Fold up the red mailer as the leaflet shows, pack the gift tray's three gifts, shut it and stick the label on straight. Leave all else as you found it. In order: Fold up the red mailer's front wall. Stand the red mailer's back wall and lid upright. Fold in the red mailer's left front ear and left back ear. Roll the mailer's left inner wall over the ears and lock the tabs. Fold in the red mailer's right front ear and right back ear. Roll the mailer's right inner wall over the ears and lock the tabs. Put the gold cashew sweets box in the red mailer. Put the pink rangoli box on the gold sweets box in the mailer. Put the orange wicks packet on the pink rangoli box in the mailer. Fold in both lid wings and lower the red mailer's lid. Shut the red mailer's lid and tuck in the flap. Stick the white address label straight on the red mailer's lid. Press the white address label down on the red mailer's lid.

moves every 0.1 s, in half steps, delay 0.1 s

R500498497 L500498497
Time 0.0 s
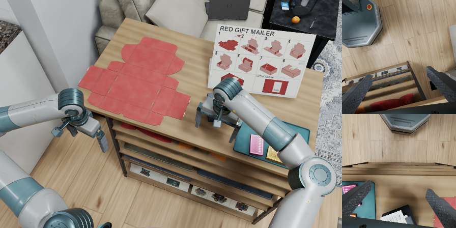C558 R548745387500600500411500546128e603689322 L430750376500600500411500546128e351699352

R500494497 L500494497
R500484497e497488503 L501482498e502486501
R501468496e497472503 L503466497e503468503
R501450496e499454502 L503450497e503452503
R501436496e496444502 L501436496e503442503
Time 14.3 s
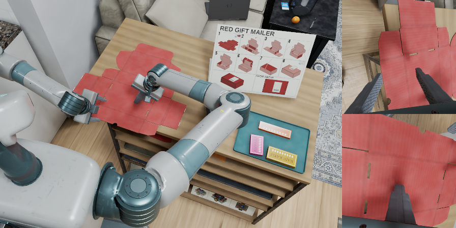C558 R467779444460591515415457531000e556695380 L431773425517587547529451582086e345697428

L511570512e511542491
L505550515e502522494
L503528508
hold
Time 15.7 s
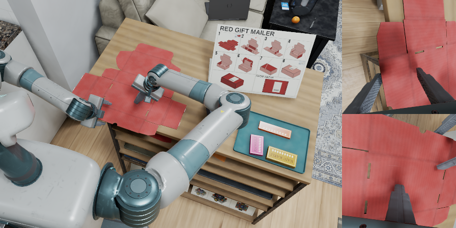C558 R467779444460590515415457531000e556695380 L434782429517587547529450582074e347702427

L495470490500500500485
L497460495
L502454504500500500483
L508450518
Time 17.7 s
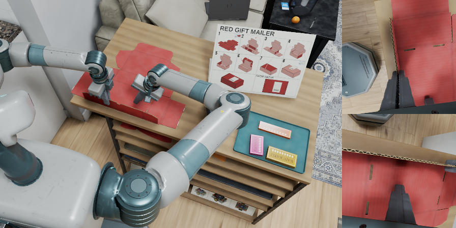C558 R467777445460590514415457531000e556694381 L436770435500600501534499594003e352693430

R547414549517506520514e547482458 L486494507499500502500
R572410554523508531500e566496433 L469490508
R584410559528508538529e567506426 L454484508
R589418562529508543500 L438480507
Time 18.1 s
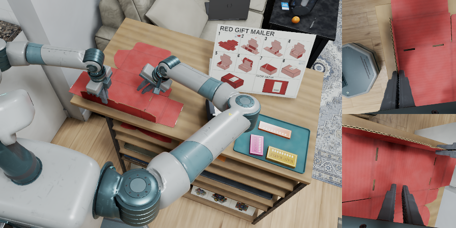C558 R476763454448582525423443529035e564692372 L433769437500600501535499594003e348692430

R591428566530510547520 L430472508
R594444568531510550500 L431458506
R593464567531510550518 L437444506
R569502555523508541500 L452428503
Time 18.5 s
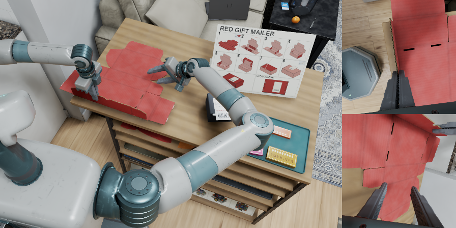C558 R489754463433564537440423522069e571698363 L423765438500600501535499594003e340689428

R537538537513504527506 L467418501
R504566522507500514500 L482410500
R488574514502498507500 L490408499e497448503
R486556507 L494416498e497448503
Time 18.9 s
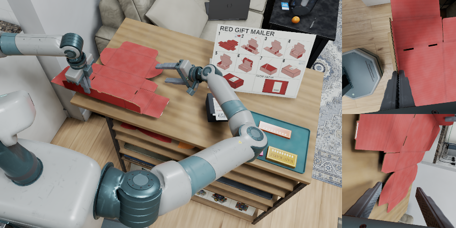C558 R495762470424549543453413517079e567713359 L418750439500600501534499594003e334680427

L497428497
L500450497
hold
hold
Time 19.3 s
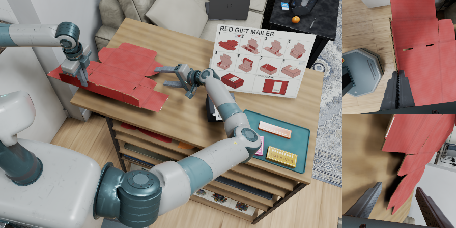C558 R494766470424549542453413517079e565716360 L418741438500600500534500594003e334674428

hold
hold
R445508521497494500500e458504548
R394516543493486502500e417510590 L497500497
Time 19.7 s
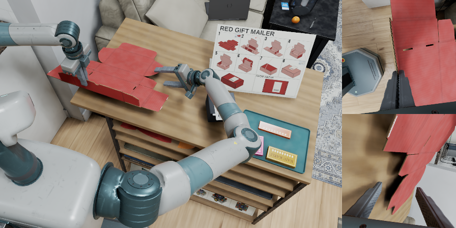C558 R494766471424549542453413517079e565716360 L418740439500600500534500594003e334674428

R359518555489480504500e386510616 L497510495508498497500
R363512554489480504500 L492524493518500492500
R391504540492486501500 L492552488532500488500
R420498526 L492578482543500484500
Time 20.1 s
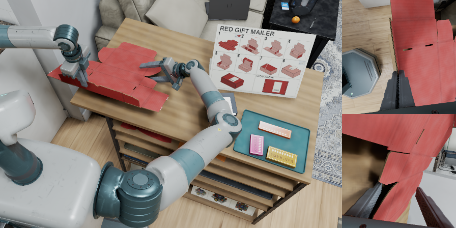C558 R474769479419549531454413517079e551718374 L418743438502600506534493594003e332675427

R453496512 L493602478550500482500
L495612475555502479500
L501612477558504476500
R489496498 L503602479559504475500
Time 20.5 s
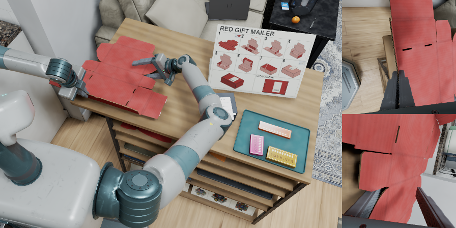C558 R467769482419551529452414517080e543717381 L415762435511592537531461587003e325691423

L503578481552504476500
L503550484544504480514
L505524494521502491500
R500498497 L503510503496502502540
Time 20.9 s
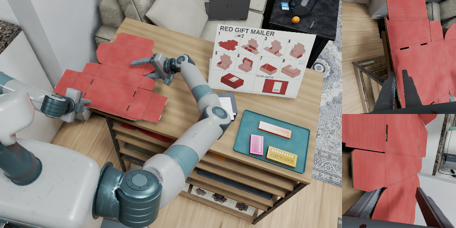C558 R466769482419550529453414517079e543718381 L415772433521579558526439575017e322705417

L507504514468502512500
L507504519448500521500
L509506523434500525539e539446534
L512514529423500528500e556462536
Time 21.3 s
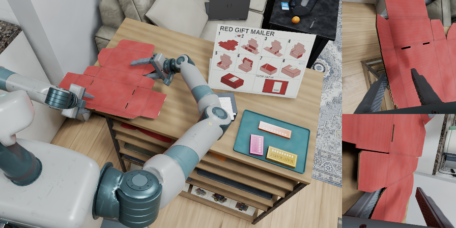C558 R466769482419550529453414517079e543718381 L416774435515589544530454583071e323702419

L515518532418500527537
L516516527424500524500
L512512516436500519505
L509512505458500511500
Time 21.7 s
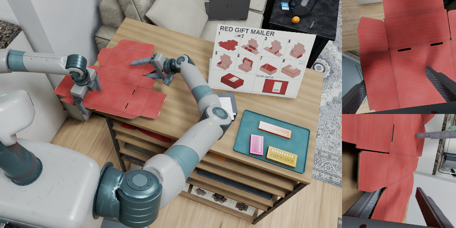C558 R466769482419550529453414517080e543718381 L418777441500600503534498594128e333697425

L504516498
L501516496492500503500
hold
hold
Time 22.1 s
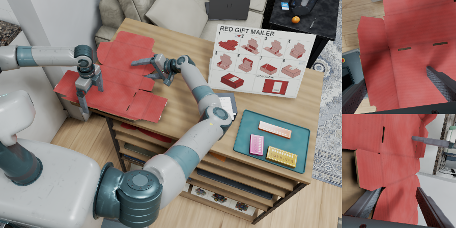C558 R466769482419550530452414517080e543718381 L419778442497599490533511594128e340697427

hold
R491496492517492493496
R486498488536486486492
R482500481550480479500
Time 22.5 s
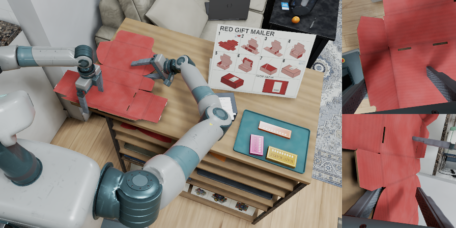C558 R466769481419551530451414513073e543718381 L419778442496599490533510594128e340697427

R479500479555478476492e517514478
R477498475554472478500e510512485
R474496472550464479490
R477496469544454483500
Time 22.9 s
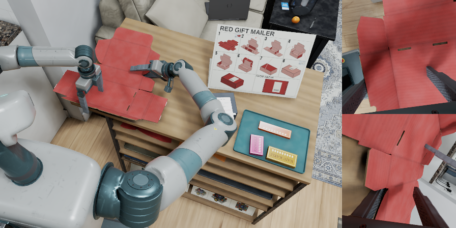C558 R465769479422551536440422481059e547720376 L419778442496599490533510594128e340697427

R479496466538448483489
R480494465534444485500
R482492463534444485488
R482490463536444486500
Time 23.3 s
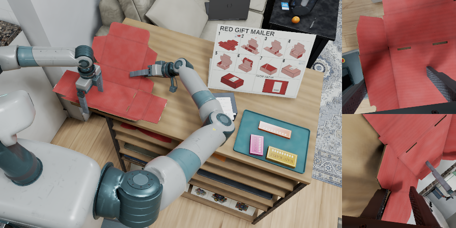C558 R463769474418552523444437446038e545721378 L419778442496599490533511594128e340697427

R485490463539446486486
R485490463545450491500e486500509
R482488463551458494491
R483488464556466493500
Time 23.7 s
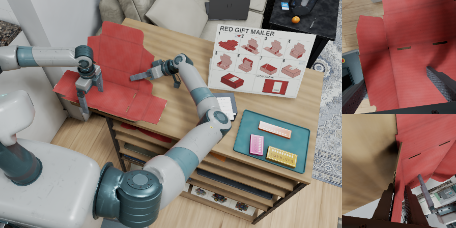C558 R462768469417554513458453422017e543721379 L419778442496599490533511594128e340697427

R483490464560476489497
R483494464563484483500
R485498468560492480494
R488498477544496485500
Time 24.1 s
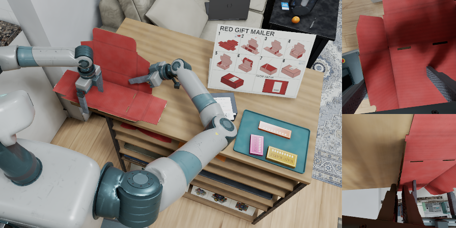C558 R460766464419554523467489406007e550723371 L419778442496599490533511594127e340697427

R492500488525498493493 L501504496
R495500496 L505490507501500498500
R496500502e496496507 L507474519504498498488
Re495496509 L509456529508498497500
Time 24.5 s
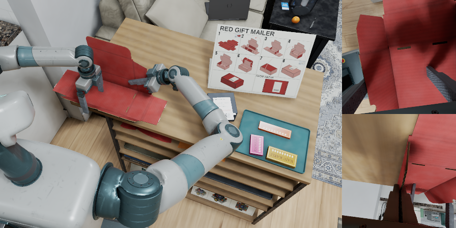C558 R460766463421554528467500406003e553724368 L419777443497599491533510594120e340697427

L509448532511498496472
L509452532514500496500
L512466532515500495473
L511490530
